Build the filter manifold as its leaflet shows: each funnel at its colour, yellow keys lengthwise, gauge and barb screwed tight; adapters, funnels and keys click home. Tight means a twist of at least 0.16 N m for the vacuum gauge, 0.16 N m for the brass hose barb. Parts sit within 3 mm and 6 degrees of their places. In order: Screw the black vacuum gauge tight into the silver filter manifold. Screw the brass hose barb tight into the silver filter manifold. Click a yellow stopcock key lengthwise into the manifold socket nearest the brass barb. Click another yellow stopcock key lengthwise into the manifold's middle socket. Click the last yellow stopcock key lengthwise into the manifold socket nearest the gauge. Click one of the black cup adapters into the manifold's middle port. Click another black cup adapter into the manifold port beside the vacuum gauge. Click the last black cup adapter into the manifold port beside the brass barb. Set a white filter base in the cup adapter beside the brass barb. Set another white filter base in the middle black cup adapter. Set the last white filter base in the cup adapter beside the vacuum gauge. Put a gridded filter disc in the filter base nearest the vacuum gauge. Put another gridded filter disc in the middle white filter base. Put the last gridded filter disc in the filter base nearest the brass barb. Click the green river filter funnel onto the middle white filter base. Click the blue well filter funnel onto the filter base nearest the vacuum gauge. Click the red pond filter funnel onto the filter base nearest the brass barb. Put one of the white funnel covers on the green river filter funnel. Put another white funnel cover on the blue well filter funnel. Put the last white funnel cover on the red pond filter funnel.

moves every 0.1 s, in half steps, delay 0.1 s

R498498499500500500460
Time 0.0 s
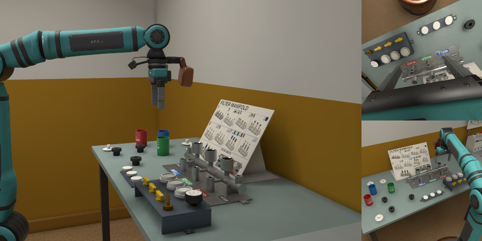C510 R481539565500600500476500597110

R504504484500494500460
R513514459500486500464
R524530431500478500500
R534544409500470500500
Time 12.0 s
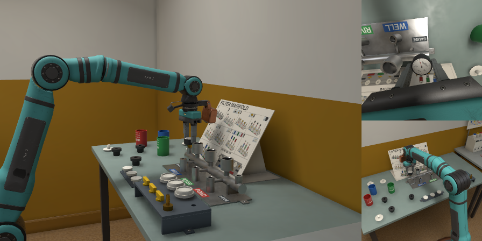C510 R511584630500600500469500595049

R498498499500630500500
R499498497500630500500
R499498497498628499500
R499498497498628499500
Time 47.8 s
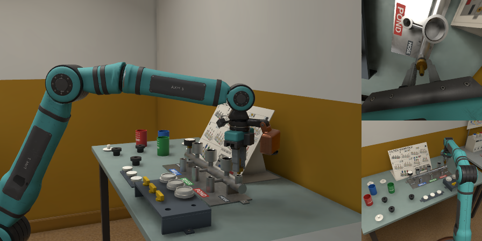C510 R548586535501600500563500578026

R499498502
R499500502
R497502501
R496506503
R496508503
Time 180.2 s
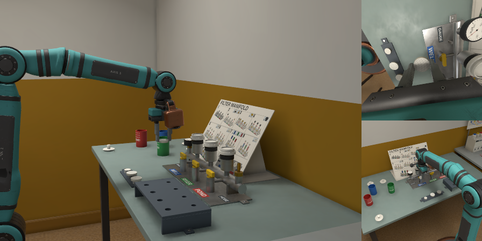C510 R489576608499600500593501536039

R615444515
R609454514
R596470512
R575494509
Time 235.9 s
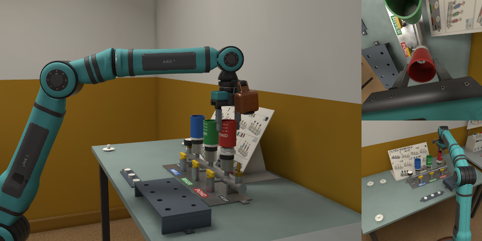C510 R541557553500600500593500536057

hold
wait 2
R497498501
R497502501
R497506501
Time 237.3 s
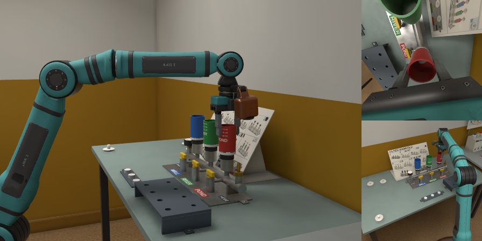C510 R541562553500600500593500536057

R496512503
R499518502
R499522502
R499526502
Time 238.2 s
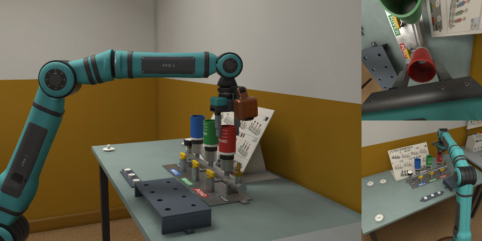C510 R541562553500600500593500536057

hold
hold
hold
R497498501499500502521
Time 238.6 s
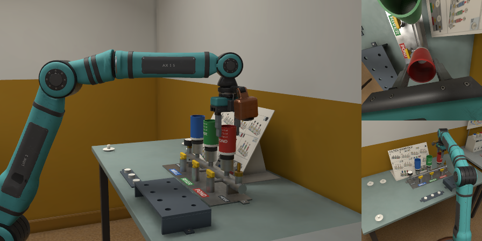C510 R541562553501600500593499536057

hold
hold
hold
hold
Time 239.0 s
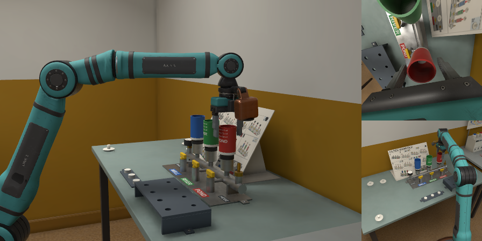C510 R541562553500600500593500536078

hold
R498468504
R498436504
R494412511
R490412522500502500500
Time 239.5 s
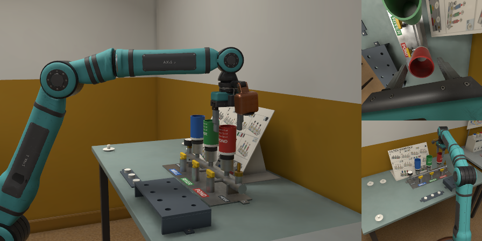C510 R541552554500600500593500536078

R483436552502506501500
R475464582502510501500
R466490611500514500500
R459500624500516500500
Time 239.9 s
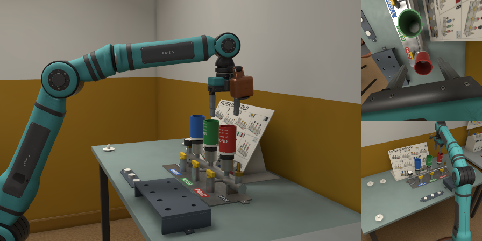C510 R538546566499600500595500531078

R457506632500516500500
R457506632500516500500
R459508633500516500500
R459508633500516500500
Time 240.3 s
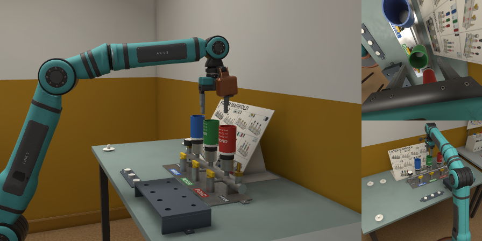C510 R531547589500600499598501521078

R457508632502516501500
R457508632502516501500
R459512633502516501500
R460518631500516500500
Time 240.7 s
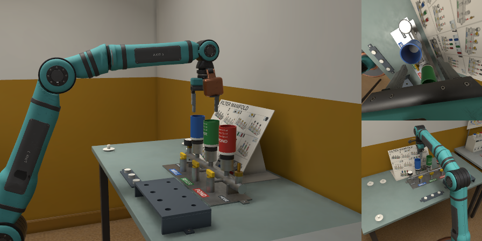C510 R523549612499600500599501511078

R462534627500514500500
R463548621503514499500
R465558618503514499500
R471562616503514499500
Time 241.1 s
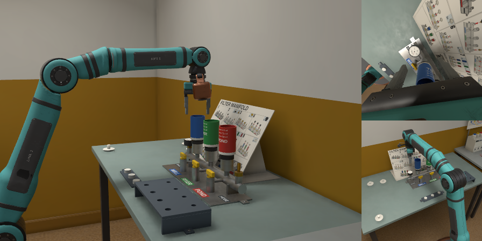C510 R517557634500600500600500502078

R475564616502514501500
R481564617502514501500
R485564619500514500500
R487564619500514500500
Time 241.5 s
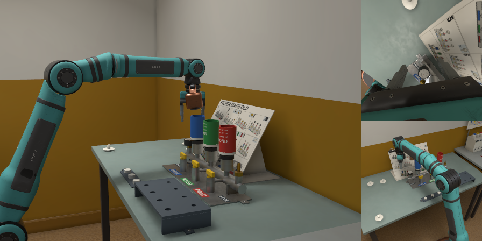C510 R514569655499600500600500494078

R492564619500514500500
R497564617502514501500
R502566617502514501500
R507570616503514499500
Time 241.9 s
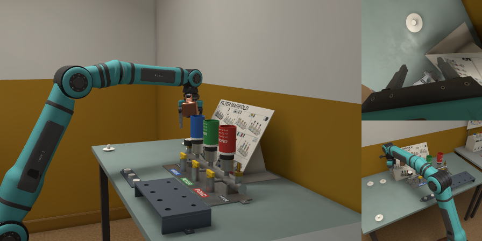C510 R513581677499600500599501485078

R511570609503514499500
R511568597502512501500
R508558573500510500500
R504550550
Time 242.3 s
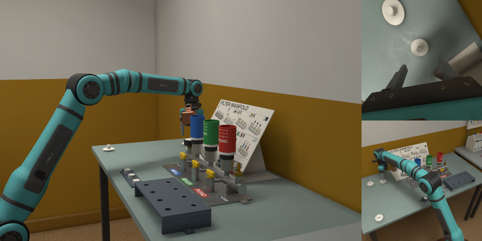C510 R515594695499600500597501477078

R503528524
R500512509
hold
hold
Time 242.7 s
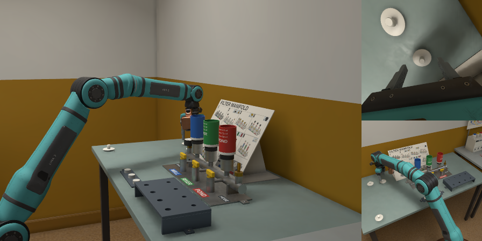C510 R515598698499600500597501476078

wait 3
R500496496
R499496493
hold
hold
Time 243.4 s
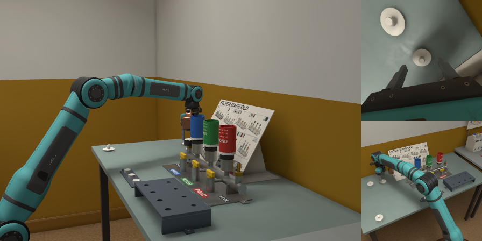C510 R515598698499600500597501476078

hold
R499520497500500500460
R499542497502502501460
R499554497502502501469
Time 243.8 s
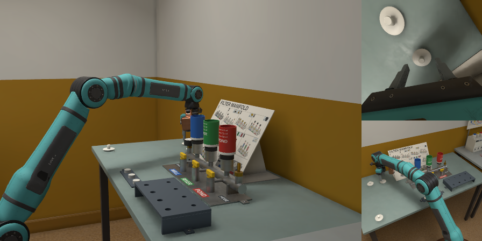C510 R515601697499600500597501476045

R499544497
R499524497
hold
hold
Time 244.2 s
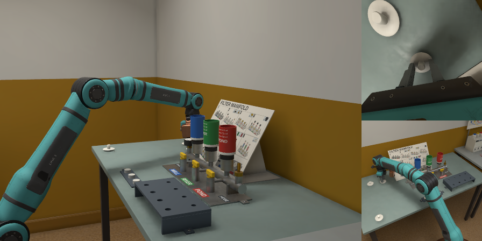C510 R515607697499600501597501476036

hold
hold
hold
R498498499500500500476
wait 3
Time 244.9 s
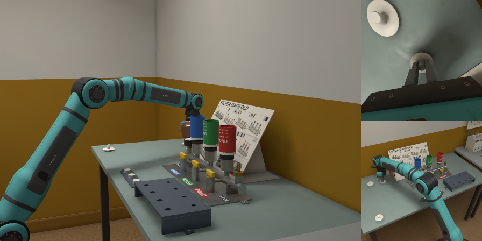C510 R515607697499600500597501476016

hold
R497496496501500498494
hold
hold
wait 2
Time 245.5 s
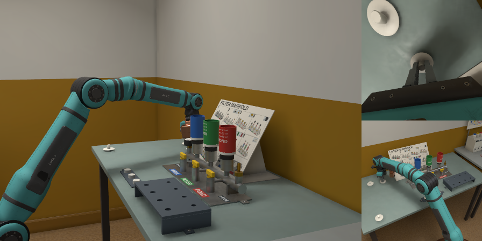C510 R515607697499600501597501476016

R499468493
R501438482
R503408456500500500500
R506398430
R511398410
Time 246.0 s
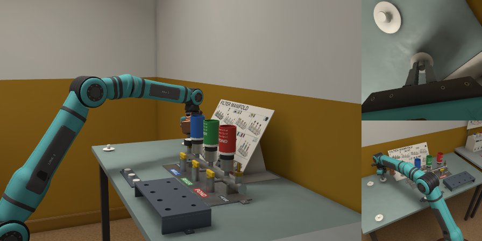C510 R516597693500600501597501476016

R512402399
R512408395
R512414390
R512416386
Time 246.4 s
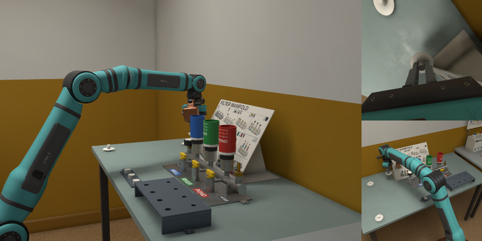C510 R518580676499600501597501476016

R511420385
R513420384
R513422384
R513420384
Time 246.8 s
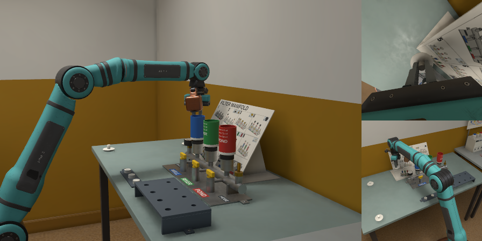C510 R520567656499600501597501476016

R512420383
R512422383
R513426381
R513438377
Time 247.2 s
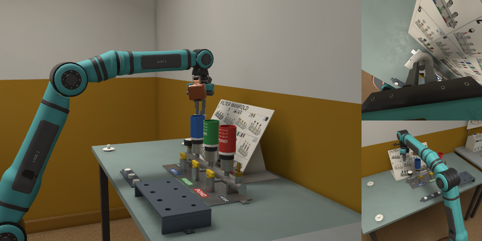C510 R523553636499600501597501476016

R514452371
R515470365
R516478363
R516482363
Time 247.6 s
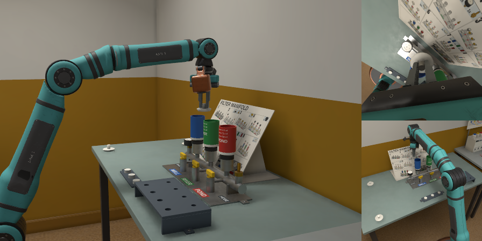C510 R526546614499600501597501476016

R515486365
R514494375
R510502391
R506520423
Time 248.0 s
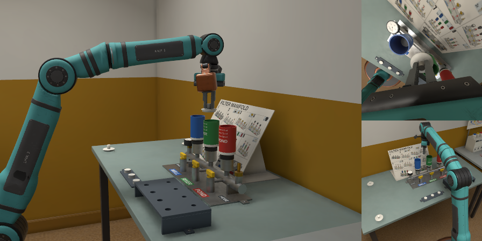C510 R529544590499600501597501476016

R503532454
R500528479
R499514493
hold
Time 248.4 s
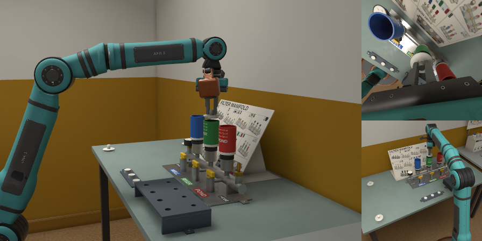C510 R530549582499600501597501476016

hold
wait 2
R496498503
hold
R498498504
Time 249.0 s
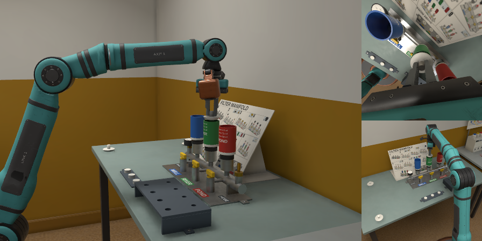C510 R530549582499600501597501476016

hold
hold
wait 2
R496500500
R496502498
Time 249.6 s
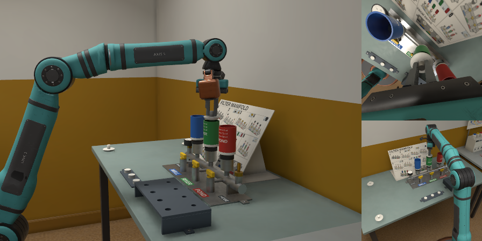C510 R530549583499600501597501476016

R496506498
R498508499
R497510501
R497510501
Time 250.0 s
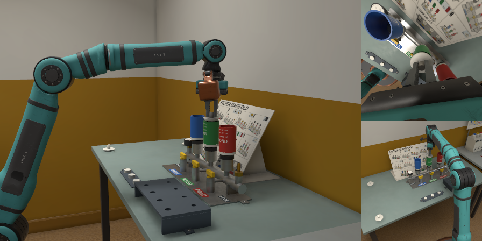C510 R530551582499600501597501476016

R497510501
R497512501
R498510499
R498498499
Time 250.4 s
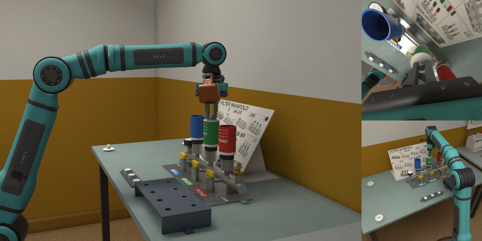C510 R529552583500600501597501476016

hold
hold
hold
hold
hold
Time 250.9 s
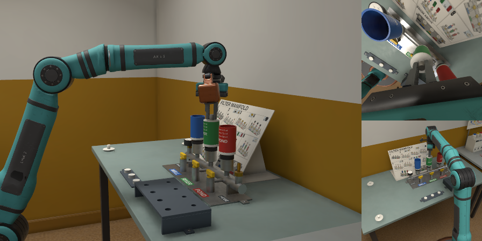C510 R529552582499600501597501476016

R497498501500500500520
hold
hold
hold
hold
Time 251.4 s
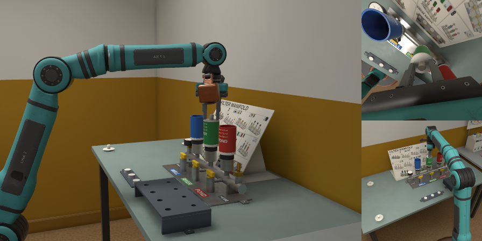C510 R529552583499600501597501476036

hold
R500468500498500499500
R498442504499500497500
R497426514
R492436532
R490466560
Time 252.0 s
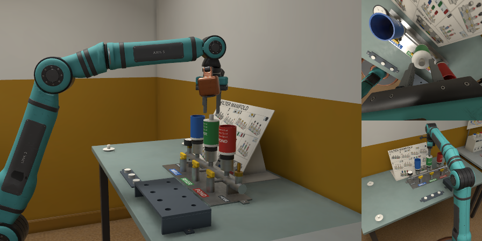C510 R529542584500600500597500475036

R488496589
R484520612
R481530622
R479536625
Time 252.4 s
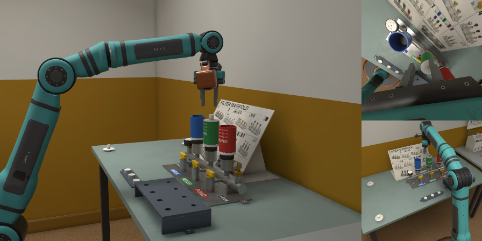C510 R528543599500600500597500476036

R481538626500500500500
R482540625
R482542625
R483544623
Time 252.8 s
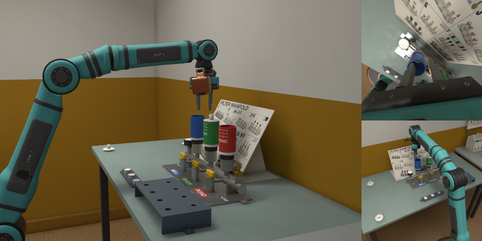C510 R524550621500600499597500475036

R481546622
R481546622
R481548622
R482548620
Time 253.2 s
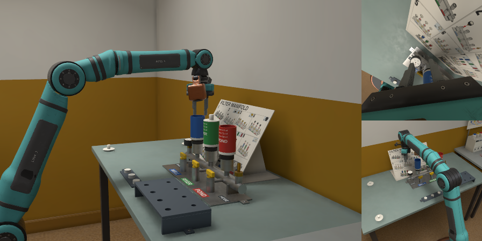C510 R521559643500600499597500475036

R482548620
R482548620
R482546620
R482546620
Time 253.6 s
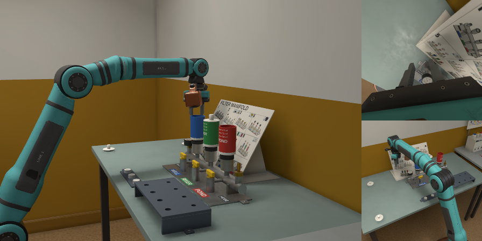C510 R519568665500600499597500475036

R482546620
R484548621
R482548620
R482548620
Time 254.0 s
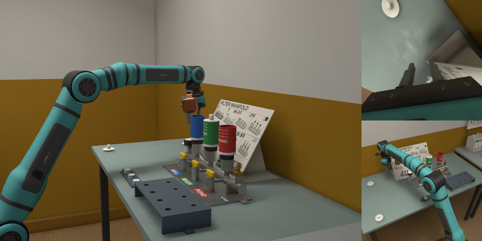C510 R516577687500600499597500475036

R482548620
R483546618
R483548618
R484548612
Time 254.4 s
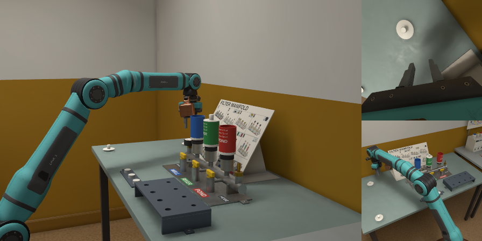C510 R513586708500600499597500475036

R485548601
R488546576
R491542550
R494526524
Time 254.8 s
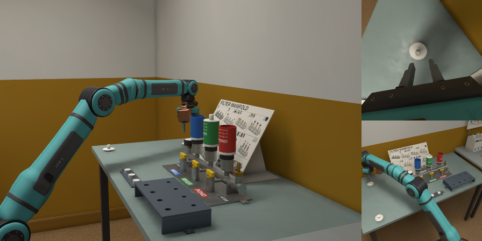C510 R511595725500600499597500475036

hold
hold
hold
hold
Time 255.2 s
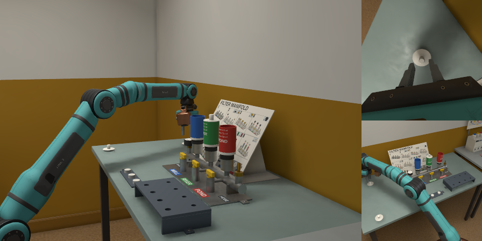C510 R510597727500600500597500475036

R499498497
R500498496
hold
R500496496
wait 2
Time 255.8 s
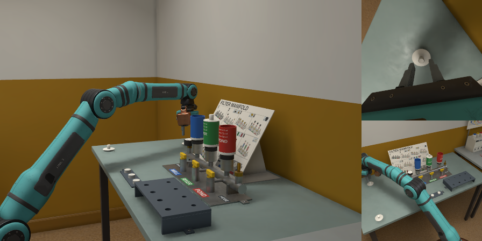C510 R510598727500600500597500475036

R497520496
R496542495
R497554494
R497544496
R497524496
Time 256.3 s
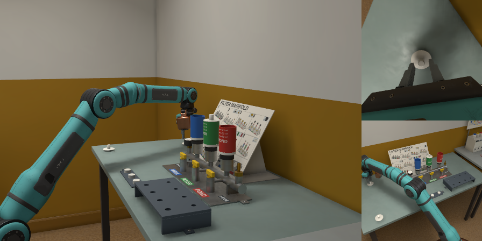C510 R510605727500600500597500475036

hold
hold
R499496497
hold
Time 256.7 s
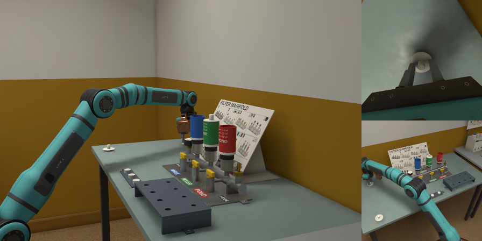C510 R510607727500600500597500475036

R499498497500500500476
hold
hold
hold
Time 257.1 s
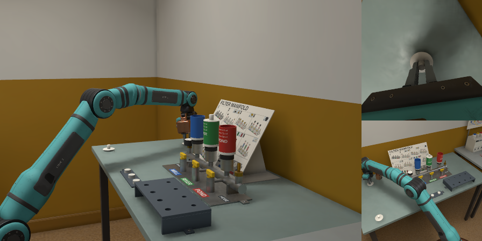C510 R510607726500600500597500475016

hold
R498496499500500500494
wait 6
R498466492
R499440481
R501418453
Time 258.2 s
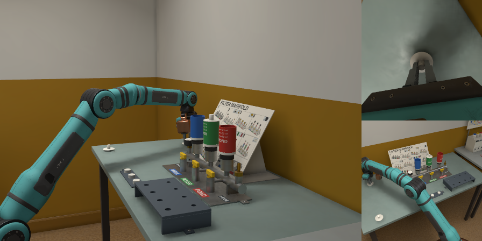C510 R510605726500600499597500475016

R504418422
R506424398
R506430385
R508434381
